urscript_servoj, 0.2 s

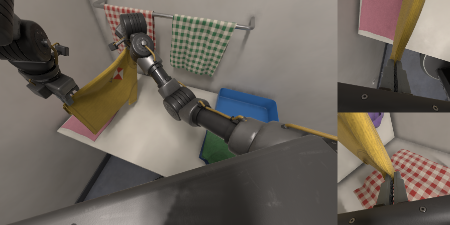R joints 57 -18 -20 73 17 -83 57, 761 18 355, 72 21 -66, 43 61 66, 4. L joints 136 23 -122 125 -71 20 -33, 460 239 359, 15 21 -97, -55 -79 -26, 3. Torso joints 775. Base. Head -15 56. Camera 119 -18 679, 54 -14 -83, -26 -97 0
servoj([0.9977, -0.3133, -0.3424, 1.2720, 0.2929, -1.4556, 0.9943]) # right
rq_move(246) # right
servoj([2.3671, 0.4020, -2.1316, 2.1781, -1.2399, 0.3472, -0.5738]) # left
rq_move(248) # left
set_torso([0.775])
set_base([0.000, 0.000, 0.0000])
set_head([-0.2606, 0.9767])

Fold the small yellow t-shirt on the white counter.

servoj([0.9971, -0.3131, -0.3424, 1.2734, 0.2930, -1.4552, 0.9944]) # right
rq_move(243) # right
servoj([2.3675, 0.4009, -2.1314, 2.1790, -1.2406, 0.3468, -0.5724]) # left
rq_move(253) # left
set_base([0.000, 0.000, -0.0005])
set_head([-0.2595, 0.9760])
